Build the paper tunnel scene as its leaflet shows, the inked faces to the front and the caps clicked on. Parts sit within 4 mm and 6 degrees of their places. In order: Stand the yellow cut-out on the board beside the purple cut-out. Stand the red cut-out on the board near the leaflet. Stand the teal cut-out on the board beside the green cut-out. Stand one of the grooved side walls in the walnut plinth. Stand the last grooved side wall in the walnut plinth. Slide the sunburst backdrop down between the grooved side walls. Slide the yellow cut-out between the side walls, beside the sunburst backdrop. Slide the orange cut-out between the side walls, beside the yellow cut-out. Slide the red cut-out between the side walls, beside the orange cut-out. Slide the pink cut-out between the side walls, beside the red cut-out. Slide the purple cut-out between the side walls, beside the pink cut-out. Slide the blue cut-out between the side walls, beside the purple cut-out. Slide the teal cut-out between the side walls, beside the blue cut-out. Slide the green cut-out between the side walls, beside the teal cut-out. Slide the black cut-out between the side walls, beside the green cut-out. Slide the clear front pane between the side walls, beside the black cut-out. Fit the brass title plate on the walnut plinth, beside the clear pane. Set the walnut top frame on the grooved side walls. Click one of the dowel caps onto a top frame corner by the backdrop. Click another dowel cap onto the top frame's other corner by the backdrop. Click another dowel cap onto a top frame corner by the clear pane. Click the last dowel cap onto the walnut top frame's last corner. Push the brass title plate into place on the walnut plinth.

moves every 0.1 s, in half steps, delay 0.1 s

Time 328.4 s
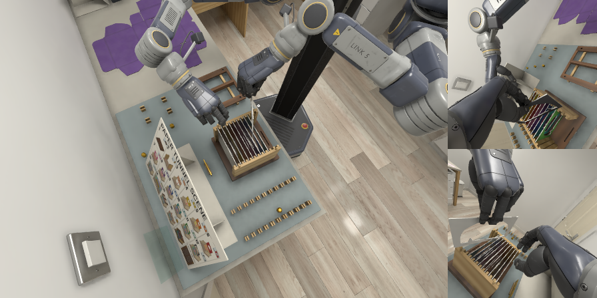C571 R490637324531594486559470426021t515529624i524565625m506565625r490541563l478540558e459613424 L517628338502598482599501515000t516461624i525451625m509449625r490457556l478458551e604595305

R481542495503536491500e504520532 L545524468519462513500
R487528498501524496500r500499501l500499501 L527528481511478506500
R494514501500512498500r500499501 L513520492505490503500
R500504500
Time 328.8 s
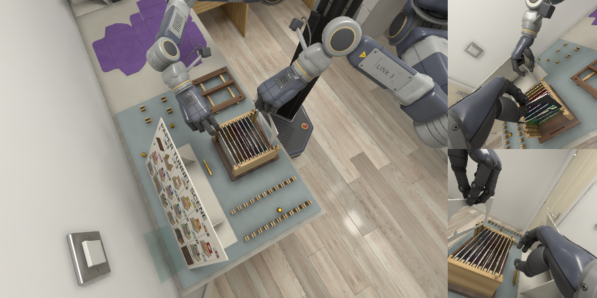C571 R486647322533592480535468412021t515529624i524565625m506565625r490541565l479539559e460617432 L526633331495600497590506542000t516461624i525451625m509449625r490457556l478458551e617602302

Rr500500501 L502500502
hold
L502498502500500498500t504474488m496513492
L502500502496494499500
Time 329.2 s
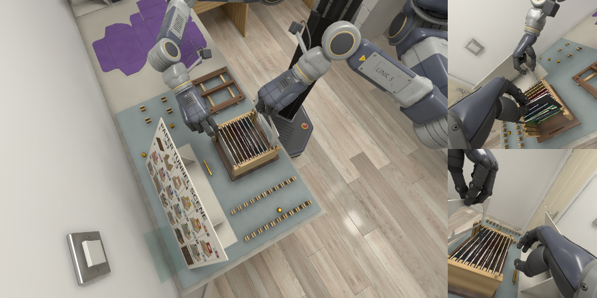C571 R486648322533592479533468411021t515529624i524565625m506565625r490540566l478539559e460618432 L526634330494600497590506544000t516461624i525451625m509449625r490457556l478458551e618603302

L502500502492488499500
L502502502492486499500
L500504502491488497500
R502498502 L502512502
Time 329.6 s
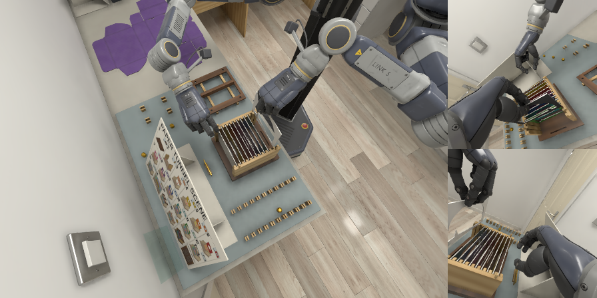C571 R486648322533592479533468411021t515529624i524565625m506565625r490540566l478539559e460618432 L526634330496600493587507550000t516461624i525451625m509449625r490457556l478458551e615600302

L502516502498498500500
L504512499
Lt505474488
hold
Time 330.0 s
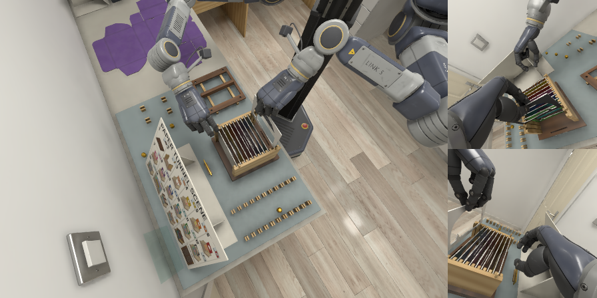C571 R486648322533592479533468411021t515529624i524565625m506565625r490540566l478539559e460618432 L526637330497599490585508552000t516461624i525451625m509449625r490457556l478458551e613601302

hold
L502506502500502500500
L502516502502504502500
L502520502e508510499
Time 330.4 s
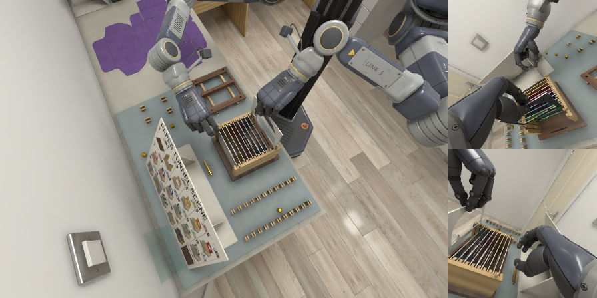C571 R486648322533592479533468411021t515529624i524565625m506565625r490540566l478539559e460618432 L526638330497599490585508552000t517461624i525450625m509449625r490457556l478458551e613601302

L504520501
L504518501
L502518502t505474488i495512495m496514491
L502512502
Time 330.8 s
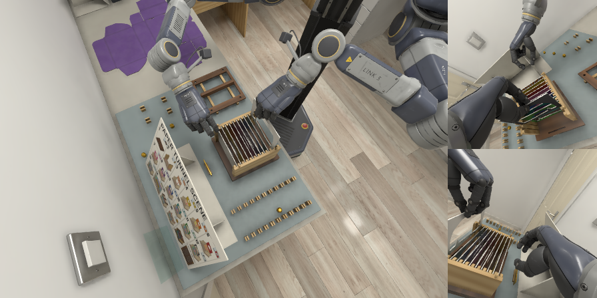C571 R486648322533592479533468411021t515529624i524565625m506565625r490540566l478539559e460618432 L526642330496600492586508550000t517461624i525450625m509449625r490457556l478458551e615604302

hold
hold
hold
L502520502
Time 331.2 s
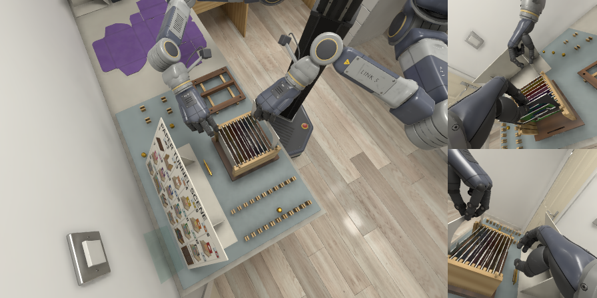C571 R486648322533592479533468411021t515529624i524565625m506565625r490540566l478539559e460618432 L526644330496600492586508550000t516461624i523450626m507449625r490457556l478458551e615605302

L502540502
L504550501502502502500
L504552499e510526500
L504552499
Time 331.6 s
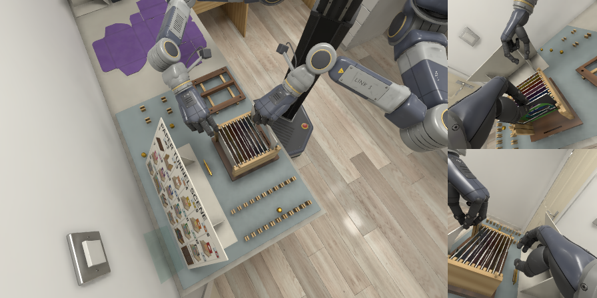C571 R486648322533592479533468411021t515529624i524565625m506565625r490540566l478539559e460618432 L526652330495600493586508550000t516461624i523450626m507449625r490457556l478458551e616609302

L502546502502500502500
L502536502
L502528500500500500500
L502514502
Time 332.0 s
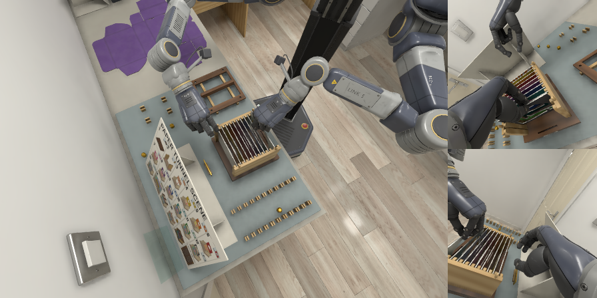C571 R486648322533592479533468411021t515529624i524565625m506565625r490540566l478539559e460618432 L526662330495600494587507550000t516461624i523450626m507449625r490457556l478458551e617615302

L502504502
hold
hold
Lt504480492i498509496m498510494
L502494502t501493498i500503499m499504498
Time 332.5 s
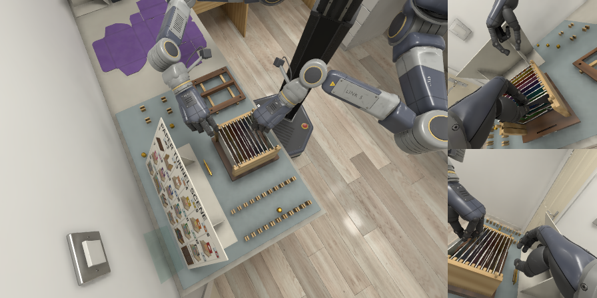C571 R486648322533592479533468411021t515529624i524565625m506565625r490540566l478539559e460618432 L526663330495600494587507549000t516461624i523450626m507449625r490457556l478458551e617616302

L502476502t500501500i500499500m501499500
L503456504t500502500i500498500m501498500e499472496
L505450503t501503500i499497500m501497500
L505456503t501503500i499496500m500496500
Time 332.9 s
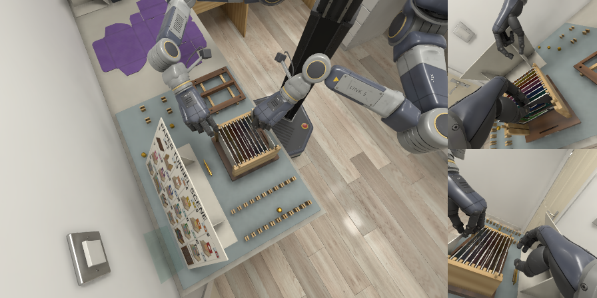C571 R486648322533592479533468411021t515529624i524565625m506565625r490540566l478539559e460618432 L526659330495600494587507549000t515463625i524448626m507447625r490457556l478458551e617613302

L502474502t500505500i499491500m500493500r500502503l501502502
Lt499502500i500493500r500501503l500501503
Li501496500m499497500r500502506l501502505
Lr500501504l500501503
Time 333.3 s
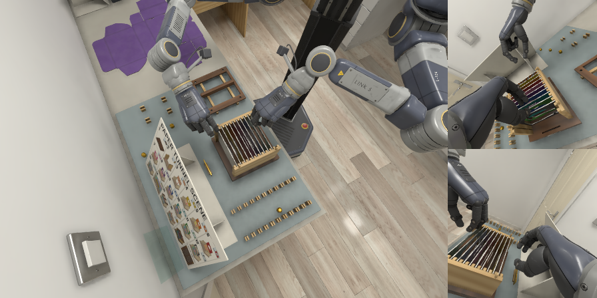C571 R486648322533592479533468411021t515529624i524565625m506565625r490540566l478539559e460618432 L526653331495600494587507550012t515467625i523440626m507440625r490458559l478459553e616610302

hold
Lr500500502l500500502 B500501498
Lr500500502 B502505488
Lr500500502 B505510472
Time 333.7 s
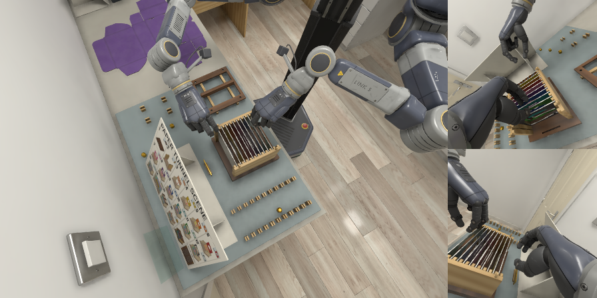C571 R485648323533592479533468411021t515529624i524565625m506565625r490540566l478539559e460618432 L526653331495600494587507549012t515467625i524440626m506440625r490459563l478460557e616610302

Lr500500502l501500502 B508516456
Lr500500502 B510521444
B512524435
B513525431
